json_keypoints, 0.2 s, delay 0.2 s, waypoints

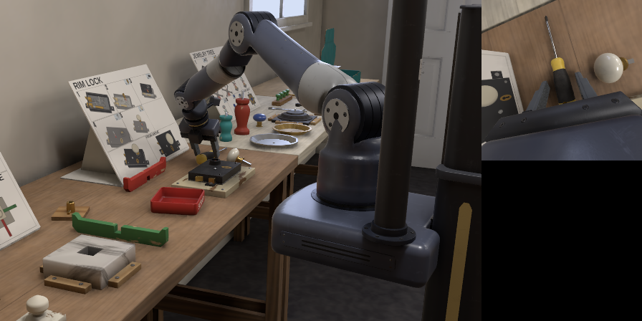R 646 -370 788, 7 -50 -86, -99 -14 0, 54. Base. Camera -315 1121 1266, 47 -84 -27, -87 -50 2
{"arm": {"points": [637.6, -310.4, 892.0, 682.8, -365.0, 788.4, 609.8, -375.4, 788.2]}, "base": [0.0, 0.0, 0.000]}

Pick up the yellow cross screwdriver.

{"arm": {"points": [637.3, -315.3, 885.0, 683.7, -369.5, 781.7, 610.7, -380.4, 781.0]}, "base": [0.5, 0.4, 0.000]}
